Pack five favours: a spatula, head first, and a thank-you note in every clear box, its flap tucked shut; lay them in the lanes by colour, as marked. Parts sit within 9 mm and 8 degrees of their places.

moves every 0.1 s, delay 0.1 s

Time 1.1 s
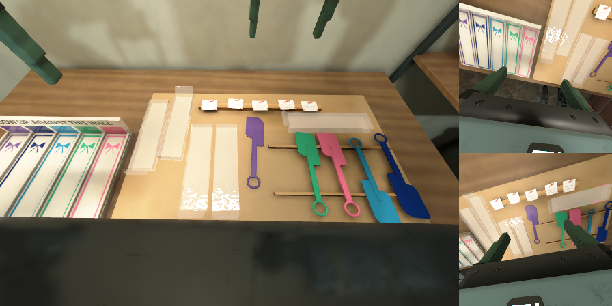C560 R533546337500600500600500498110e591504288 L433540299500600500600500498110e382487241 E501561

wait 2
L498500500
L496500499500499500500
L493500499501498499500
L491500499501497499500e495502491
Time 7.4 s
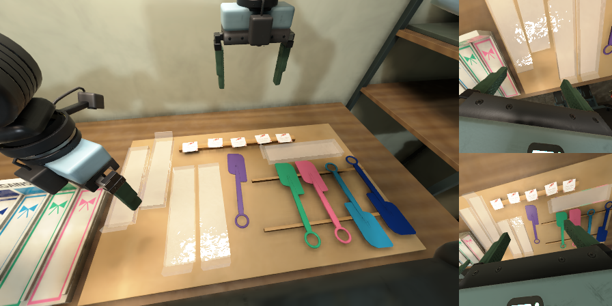C549 R517549337501600500599500513110e581507298 L451575285500600500593500463110e380520253 E492549

hold
hold
hold
R507506495500500500495 L503503502500500500492
R514513489500500500486 L506507504500500500484
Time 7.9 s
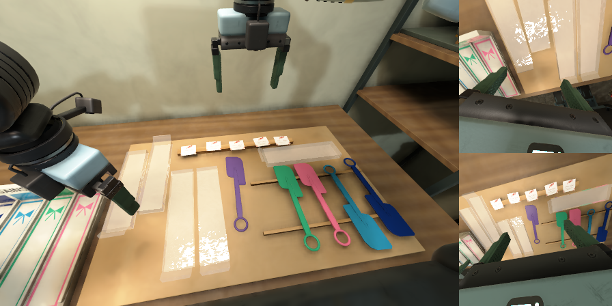C549 R516549337501600500599500514108e581507298 L451575285500600500593500464110e380520252 E492549

R523521483 L507509505
R528525478500500500490 L507509505500500500486
R530528476 L508510506
R531528476500499500490 L510512508500500500485
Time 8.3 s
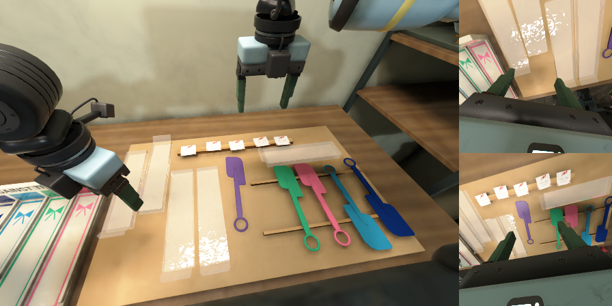C549 R526559329500600500599499514086e594511297 L454579287500600500593500464082e382521255 E492549

R531529475 L511514509
R531529475499500500491 L511514510500500500485
R531529475 L512515509
R532529475500499500490e534514483 L512515509501500500486
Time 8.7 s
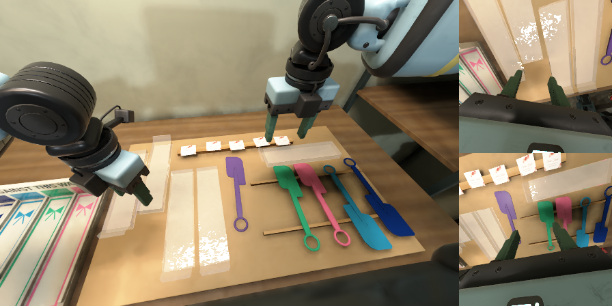C549 R541573316500600500599500514067e614519290 L459586291500600500593500464053e387524262 E492549

R532530475e533515481 L511514509
R531529476499500500490e532517480 L511513509500500500488
R531529475e531518478 L511514508
R532529476500500500491e530518475 L510513508500500500493
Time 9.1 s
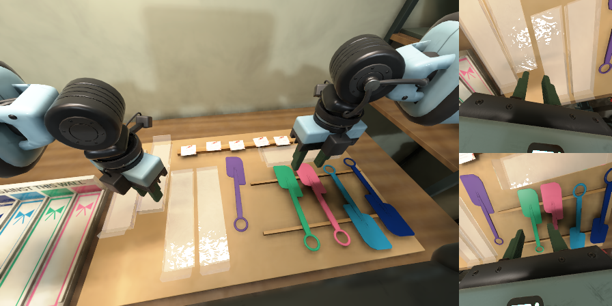C549 R553584307500600500599500515047e624524284 L464591294500600500593500463027e391526266 E492549

R531528476e527519474 L508510507
R528526478500499500496e524516474 L506507505500500500494
R522520482e519515478 L505507504
R515514488e513511484 L505506504
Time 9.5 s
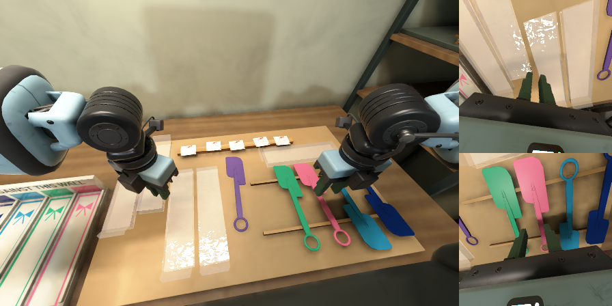C549 R566596296500600500599500516034e639533271 L467596297500600500593500463014e395528271 E492549

R508508494 L503504503
hold
hold
hold
hold
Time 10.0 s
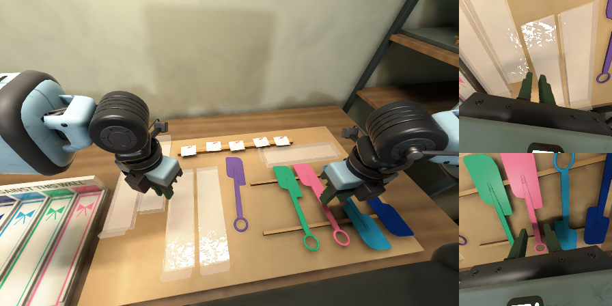C549 R568599295500600500599500516034e640535268 L468597298500600500593500463014e396529272 E492549

R500510500500500500496
R499520499500501500492
R499523499
R499520499
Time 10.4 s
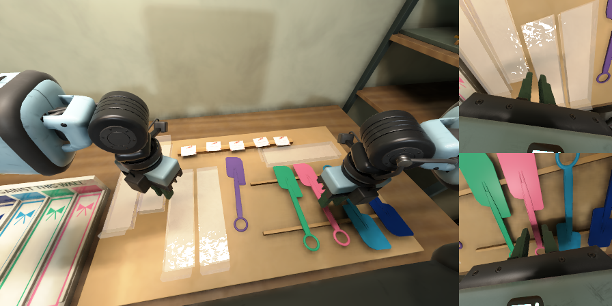C549 R568604294500600499599500515026e640537269 L468597298500600500593500463014e396529272 E492549

R500514499
R500507500500500500482
hold
hold
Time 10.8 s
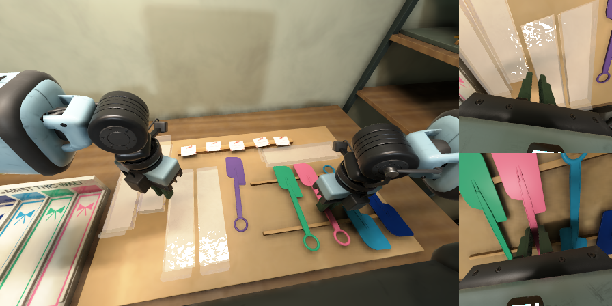C549 R568609294500600499599500515013e640539270 L468597298500600500593500463014e396529272 E492549

hold
R500499500
R500490500
R497479501500501500500
R485474501500506500500e490485512 Le501500500
R472477501500513499500e477480526
